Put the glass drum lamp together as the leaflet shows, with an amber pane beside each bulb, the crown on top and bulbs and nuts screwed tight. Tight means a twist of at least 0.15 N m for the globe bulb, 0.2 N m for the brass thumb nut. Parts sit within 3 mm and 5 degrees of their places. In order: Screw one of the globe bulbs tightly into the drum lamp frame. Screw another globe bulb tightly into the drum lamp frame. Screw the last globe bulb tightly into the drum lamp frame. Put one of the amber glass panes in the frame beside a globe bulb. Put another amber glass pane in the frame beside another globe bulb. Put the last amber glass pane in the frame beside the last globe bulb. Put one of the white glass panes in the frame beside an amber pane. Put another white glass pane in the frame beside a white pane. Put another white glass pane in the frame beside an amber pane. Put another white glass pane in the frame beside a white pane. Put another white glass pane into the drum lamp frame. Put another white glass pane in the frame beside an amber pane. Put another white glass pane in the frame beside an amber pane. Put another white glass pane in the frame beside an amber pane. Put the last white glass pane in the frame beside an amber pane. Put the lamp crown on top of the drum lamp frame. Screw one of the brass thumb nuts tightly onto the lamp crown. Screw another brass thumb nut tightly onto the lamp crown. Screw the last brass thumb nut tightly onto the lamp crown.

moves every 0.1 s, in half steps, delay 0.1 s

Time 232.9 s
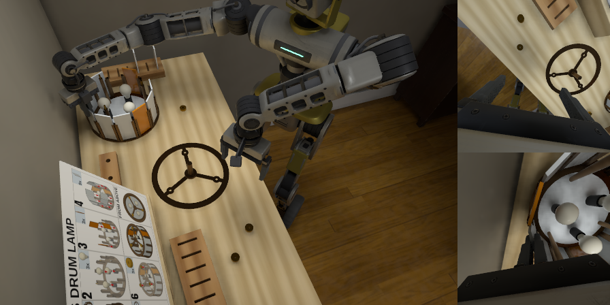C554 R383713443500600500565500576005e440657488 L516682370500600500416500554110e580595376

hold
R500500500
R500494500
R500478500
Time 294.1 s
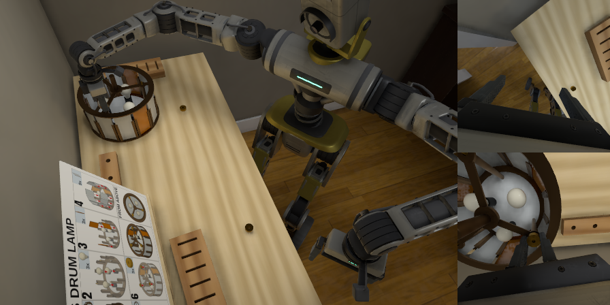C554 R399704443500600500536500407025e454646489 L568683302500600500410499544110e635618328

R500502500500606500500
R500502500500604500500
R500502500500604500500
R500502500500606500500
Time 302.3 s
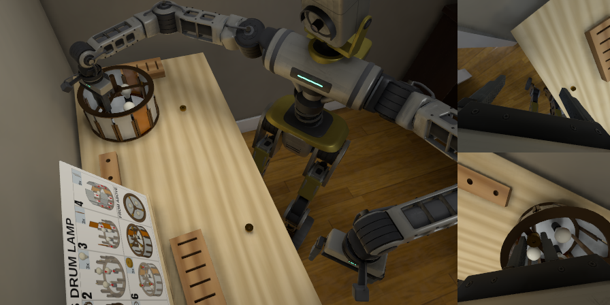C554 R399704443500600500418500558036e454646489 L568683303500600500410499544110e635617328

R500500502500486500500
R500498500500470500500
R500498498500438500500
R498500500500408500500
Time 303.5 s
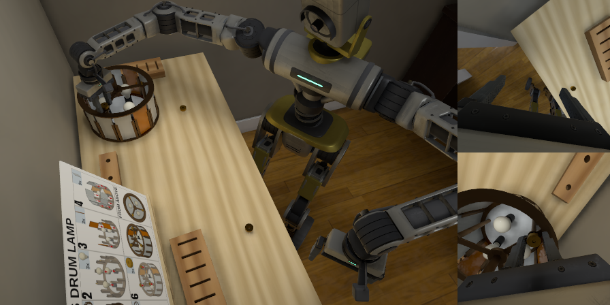C554 R399704443500600501461501408036e454646489 L568683303500600500410499544110e635617328

R500500500500388500500
R500500500500390500500
R500500500500390500500
R500500500500388500500
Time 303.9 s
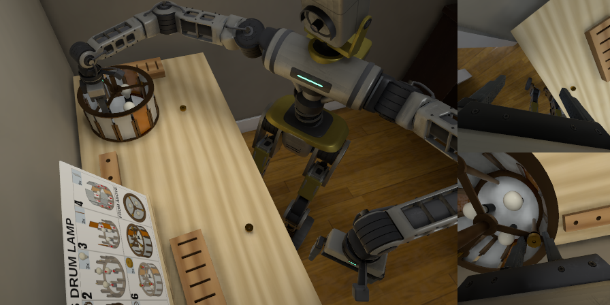C554 R399704443500600501542501409036e454646489 L568683303500600500410499544110e635617328

R500500500500388500500
R500500500500390500500
R500500500500390500500
R500500500500390500500
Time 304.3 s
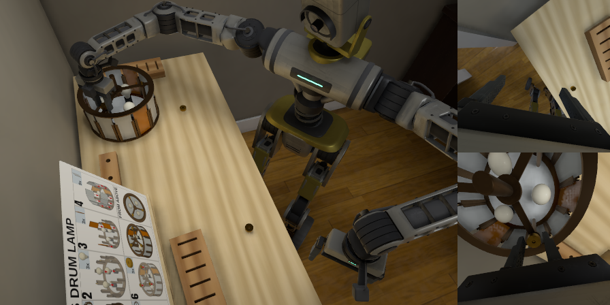C554 R399704443499600501595501470036e454646489 L568683303500600500410499544110e635617328

R500500500500388500500
R500500500500388498500
R500500500500390498500
R500500500500390500500
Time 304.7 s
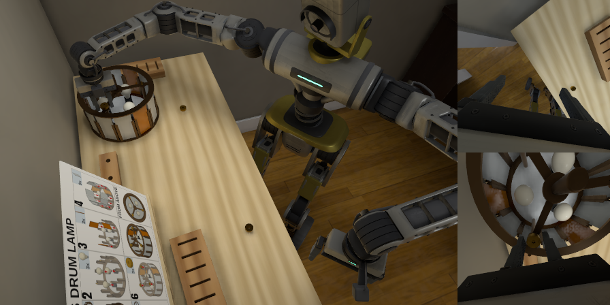C554 R399704443500600500587500550036e454646489 L568683303500600500410499544110e635617328

R500500500500388500500
R500500500500388500500
R500500500500390500500
R500500500500398500500
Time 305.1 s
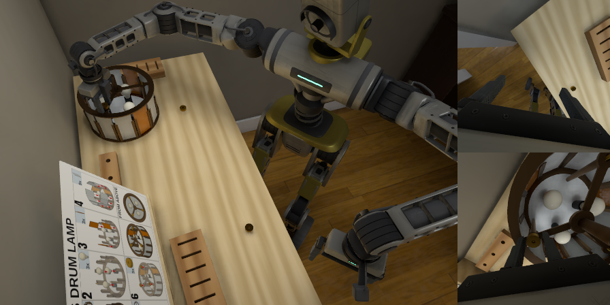C554 R399704443500600500511500599036e454647489 L568683303500600500410499544110e635617328

R500500500500434500500
R500500500500474500465
hold
hold
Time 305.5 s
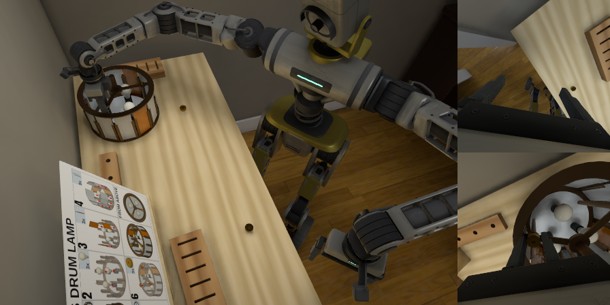C554 R399704443500600500481500598025e454647489 L568683303500600500410499544110e635617328

hold
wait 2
R500500500502544500500
R500500500502588500500
R500500500500604500500
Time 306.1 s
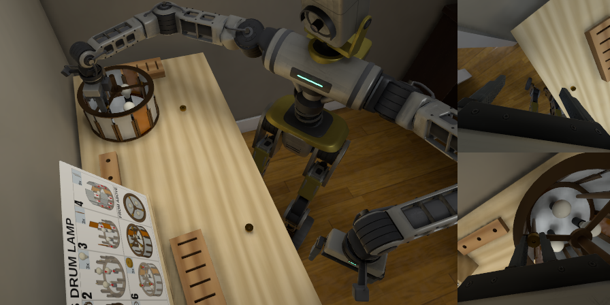C554 R399704443500600500504500600025e454647489 L568683303500600500410499544110e635617328

R500500500500604500500
R500500500500606500500
R500500500500606500500
R500500500500606500500
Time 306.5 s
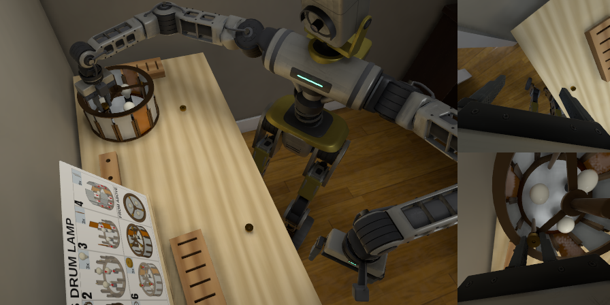C554 R399704443500600500580500561025e454647489 L568683303500600500410499544110e635617328

R500500500500604500500
R500500500500604500500
R500500500500606500500
R500500500500606500500
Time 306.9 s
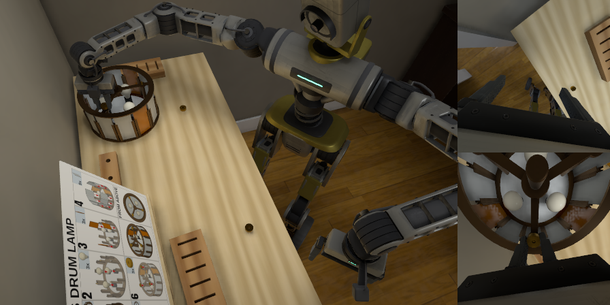C554 R399704443500600500599500487025e454647489 L568683303500600500410499544110e635617328

R500500500500604500500
R500500500500604500500
R500500500500606500500
R500500500500606500500
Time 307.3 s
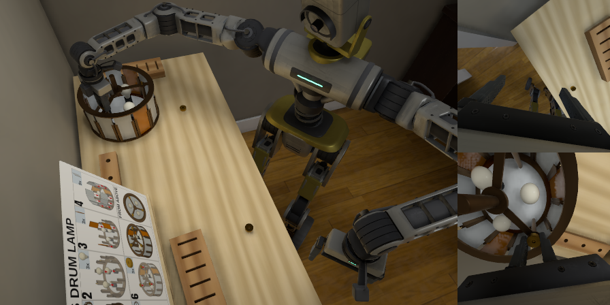C554 R399704443500600500568500427025e454647489 L568683303500600500410499544110e635617328

R500500500500604500500
R500500500500604500500
R500500500500606500500
R500500500500606500500
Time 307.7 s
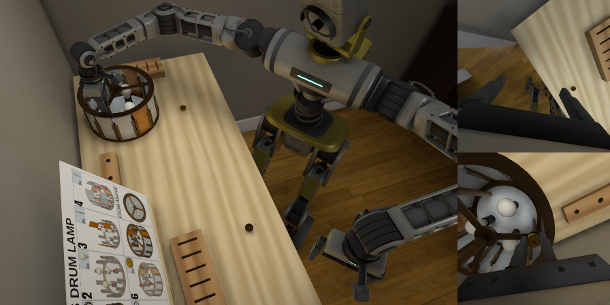C554 R399704443500600500497500400025e454647489 L568683303500600500410499544110e635617328

R500500500500606500500
R500500500500604500500
R500500500500604500500
R500500500500606500500
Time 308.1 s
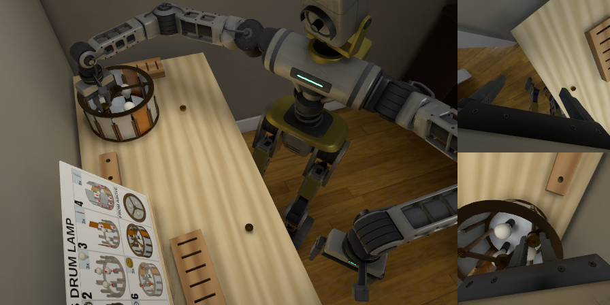C554 R399704443500600500427500432025e454647489 L568683303500600500410499544110e635617328

R500500500500606500500
R500500500500604500500
R500500500500604500500
R500500500500606500500
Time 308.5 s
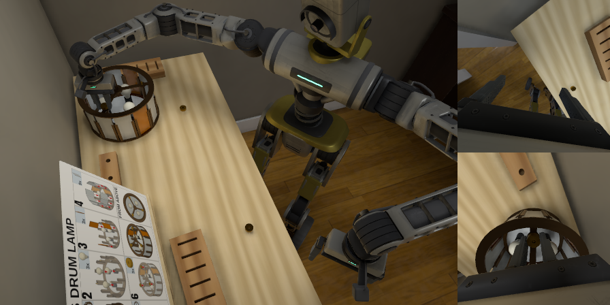C554 R399704443500600500401500513025e454648489 L568683303500600500410499544110e635617328

R500500500500600500500
R500500500500564500500
R500500500500524500511
hold
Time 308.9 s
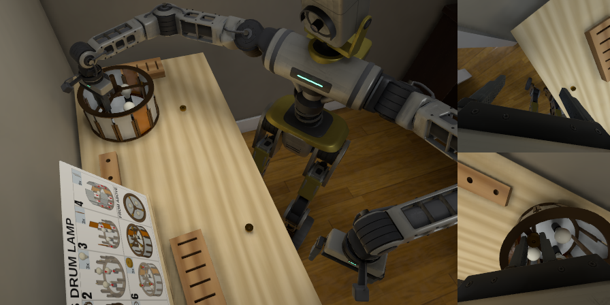C554 R399704443500600500418500557027e454648489 L568683303500600500410499544110e635617328

R500500500500498500500
R500500500500486500500
R500500500500472500500
R500500500500442500500
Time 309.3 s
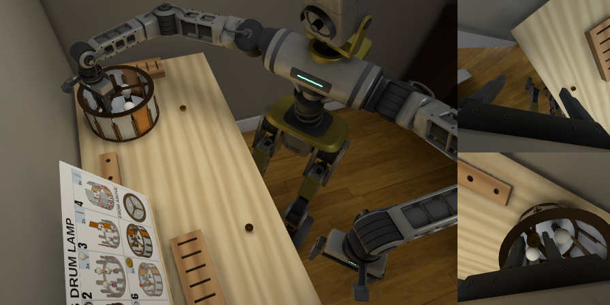C554 R399704443500600500415500552036e454648489 L568683303500600500410499544110e635617328

R500500500500414500500
R500500500500400500500
R500500500500398500500e500494502
R500500500500396500500
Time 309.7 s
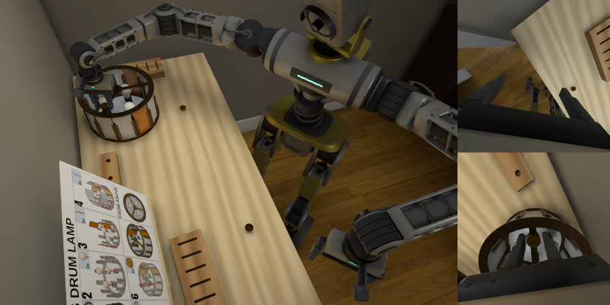C554 R399705443500600500400500491036e454648489 L568683303500600500410499544110e635617328

R500498500500396500500
R500500500500398500500
R500500500500398500500
R500500500500398500500
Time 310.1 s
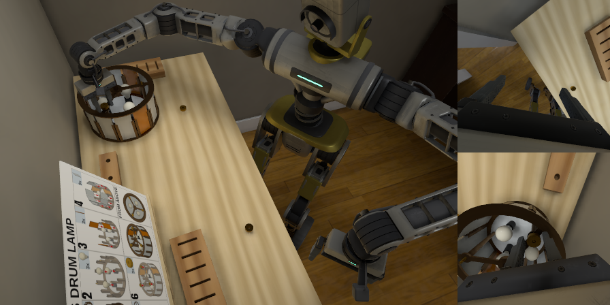C554 R399704443500600500442500419036e454647489 L568683303500600500410499544110e635617328

R500500500500398500500
R500500500500398500500
R500500500500396500500
R500500500500396500500
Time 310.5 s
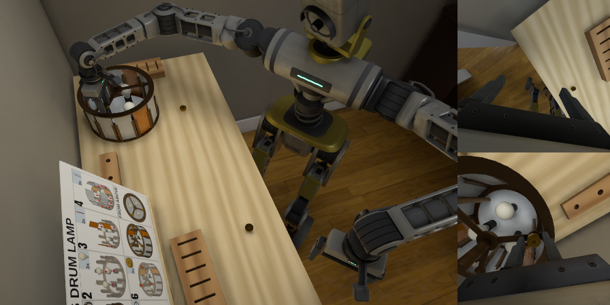C554 R399704443500600500505500400036e454647489 L568683303500600500410499544110e635617328

R500500500500398500500
R500500500500398500500
R500500500500398500500
R500500500500398500500
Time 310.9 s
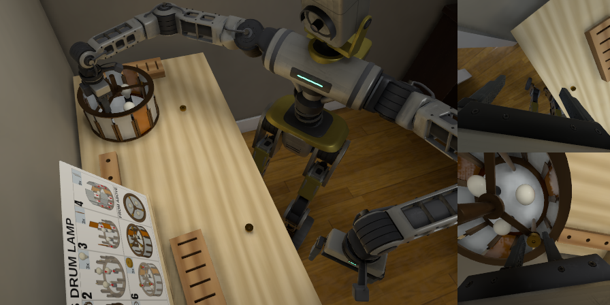C554 R399704443500600501573500432036e454647489 L568683303500600500410499544110e635617328

R498500500500398500500
R498500500500398500500
R500500500500396500500
R502500500500396500500
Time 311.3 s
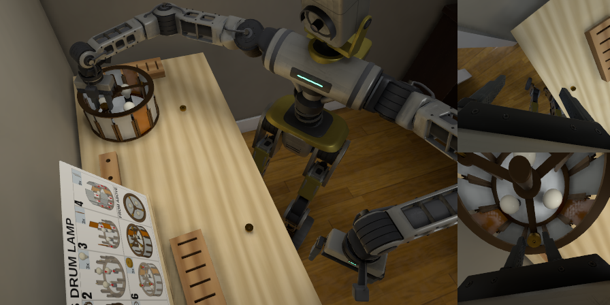C554 R399704443500600501600500502036e454647489 L568683303500600500410499544110e635617328

R500500500500398500500
R500500500500398500500
R500500500500404500500
R500500500500440500500
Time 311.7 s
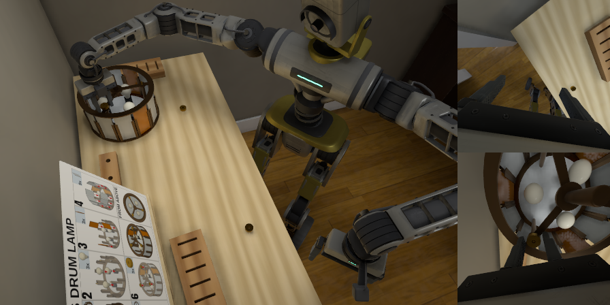C554 R399704443499600500571500570036e455647489 L568683303500600500410499544110e635617328

R500500500500478500465
hold
hold
hold
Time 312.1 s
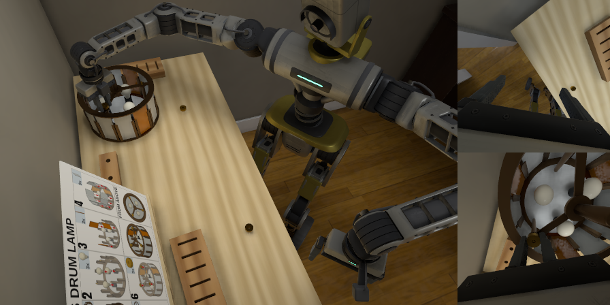C554 R399704443499600500557500582025e455647489 L568683303500600500410499544110e635617328

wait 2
R500500500500544500500
R500500500500588500500
R500500500500604500500
R500500500500604500500
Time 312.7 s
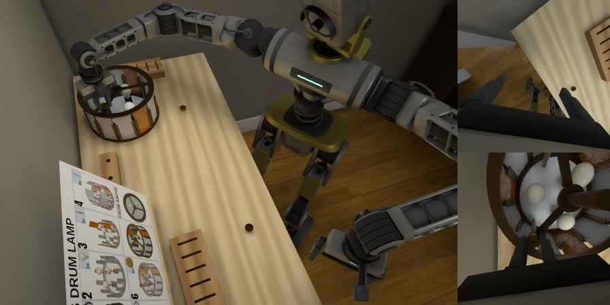C554 R399704443499600500580500560025e455647489 L568683303500600500410499544110e635617328

R500500500500604500500
R500500500500606500500
R500500500500606500500e500494502
R500500500500606500500
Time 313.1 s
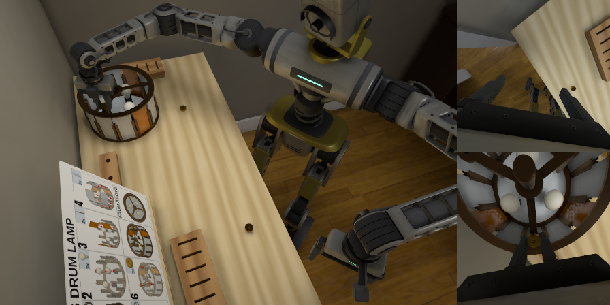C554 R399704443500600501597501476025e454647489 L568683303500600500410499544110e635617328

R500500500500606500500
R500500500500604500500
R500500500500604500500
R500500500500606500500
